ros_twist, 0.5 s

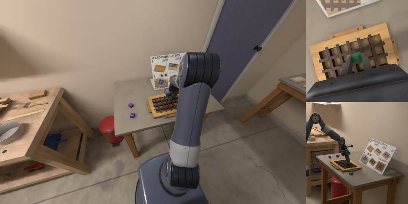R 548 -176 70, 35 -6 -94, -3 -100 5, 28. Base. Camera 17 130 653, 65 -20 -73, -29 -96 0

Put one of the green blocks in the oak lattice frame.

twist: {linear: {x: -0.001, y: 0.001, z: -0.026}, angular: {x: 0.00, y: 0.00, z: 0.00}}
gripper: {position: 0.000}
cmd_vel: {linear: {x: 0.000, y: 0.000}, angular: {z: 0.000}}
